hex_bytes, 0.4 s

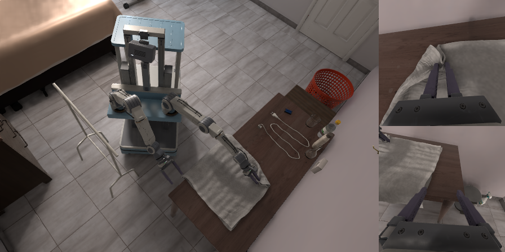R 77 1441 456, 63 50 -60, -67 -4 -74, 79. L 629 1490 467, 66 62 -42, -61 12 -79, 16. Camera 1619, 10 86 50, 99 -11 0

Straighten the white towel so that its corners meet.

8007FF8008008008000448087F67FF7EF7EC819E68
